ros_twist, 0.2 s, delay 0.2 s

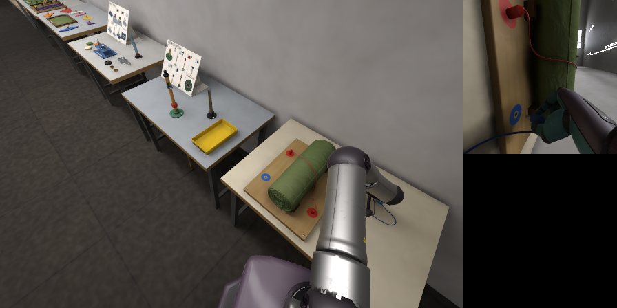R 664 -126 82, 71 2 -70, -3 100 0, 5, tips 16 32 124, 16 60 125, 6 44 64, -10 43 57, -22 42 52. Base. Camera 14 180 895, 58 22 -79, 36 -93 0

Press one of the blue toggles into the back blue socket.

twist: {linear: {x: 0.003, y: -0.009, z: -0.051}, angular: {x: 0.05, y: 0.02, z: 0.00}}
gripper: {position: 0.000}
thumb: {thumb_x: 0.000, thumb_y: 0.000, thumb_z: 0.000}
index: {index_x: 0.000, index_y: 0.000, index_z: 0.000}
middle: {middle_x: 0.000, middle_y: 0.000, middle_z: 0.000}
ring: {ring_x: 0.000, ring_y: 0.000, ring_z: 0.000}
little: {little_x: 0.000, little_y: 0.000, little_z: 0.000}
cmd_vel: {linear: {x: 0.000, y: 0.000}, angular: {z: 0.00}}
